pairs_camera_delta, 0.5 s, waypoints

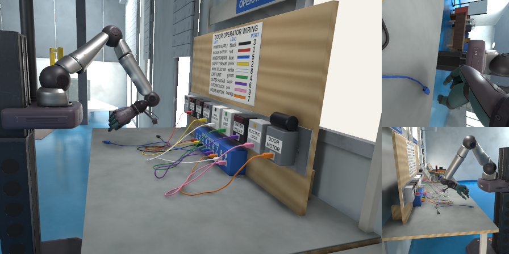R -376 10 1339, -69 56 46, -46 15 -88, 16, tips 15 25 125, 15 69 125, 6 44 74, -10 40 66, -21 40 59. Base. Camera 392, 6 -98 -21

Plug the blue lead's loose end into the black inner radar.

position x=-32 y=+60 z=+29 rotation rx=+0.3 ry=-2.1 rz=-0.6 grip=-1 thumb thumb_x=+0 thumb_y=+0 thumb_z=+0 index index_x=+0 index_y=+0 index_z=+0 middle middle_x=+0 middle_y=+0 middle_z=-1 ring ring_x=+0 ring_y=+0 ring_z=+0 little little_x=+0 little_y=+0 little_z=+0 | base forward=+0 left=+0 turn_left=+0.0
